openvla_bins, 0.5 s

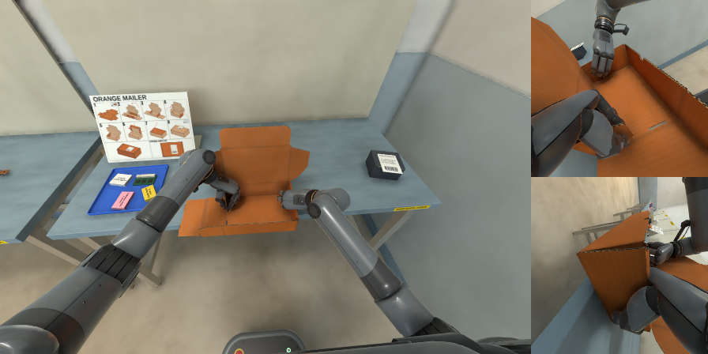R 95 91 761, -1 1 100, -100 2 -1, 8, tips 14 33 122, 24 57 123, 6 60 123, -14 58 120. L -136 111 744, -4 82 58, -99 6 -15, 0, tips 17 -30 123, 23 -43 122, 6 -44 122, -13 -47 121. Base. Camera 1496, 0 -68 -73

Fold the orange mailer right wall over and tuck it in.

129 128 128 128 128 128 0 128 127 129 128 128 128 128 128 128 128 128 128 128 119 120 133 127 129 7 126 149 135 129 116 134 128 123 130 128 125 128 128 128 128
